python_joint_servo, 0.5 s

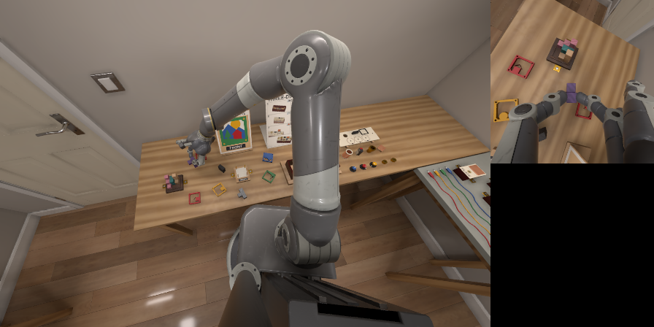R joints -7 39 41 113 3 26 -15, 399 459 145, -13 49 -86, 79 57 21, 13, tips 0 -21 175, 30 104 173, 0 16 177, -30 98 175. Torso joints 790. Base. Camera 5 162 841, 48 4 -87, 9 -100 0
arm.servo_j([-0.130, 0.685, 0.710, 1.978, 0.046, 0.447, -0.265])
arm.gripper.move(0.013)
arm.move_thumb(0.000, -0.021, 0.175)
arm.move_index(0.030, 0.104, 0.173)
arm.move_middle(0.000, 0.016, 0.177)
arm.move_ring(-0.030, 0.098, 0.175)
torso.move(0.790)
base.move(0.000, 0.000, 0.000)

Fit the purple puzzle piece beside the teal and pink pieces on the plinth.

arm.servo_j([-0.318, 0.537, 0.690, 2.242, 0.654, -0.234, 0.314])
arm.gripper.move(0.000)
arm.move_thumb(0.000, -0.011, 0.171)
arm.move_index(0.030, 0.108, 0.170)
arm.move_middle(0.000, 0.000, 0.170)
arm.move_ring(-0.030, 0.095, 0.176)
